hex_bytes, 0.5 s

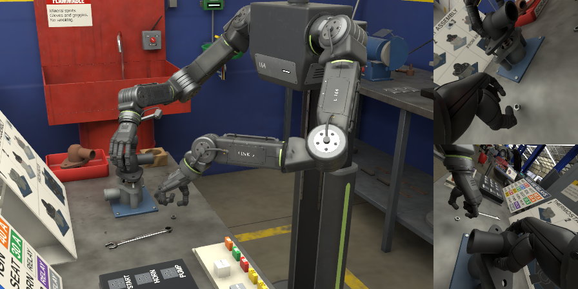R -241 506 1246, 4 99 -16, -17 -15 -97, 44, tips 11 12 104, 19 69 105, 2 69 105, -11 61 102, -23 64 91. L -115 588 1146, 0 100 0, 100 0 -8, 13, tips 14 -21 91, 14 -58 92, 5 -36 62, -8 -34 55, -18 -33 50. Base. Camera 624, 0 34 94, 100 -1 0

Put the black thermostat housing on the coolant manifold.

80F80C82F81D81B86AA187EF8007FF80080080080080080080280E80C800800800800800800800800800D36800800800800800800800800800800800800800800800800800800
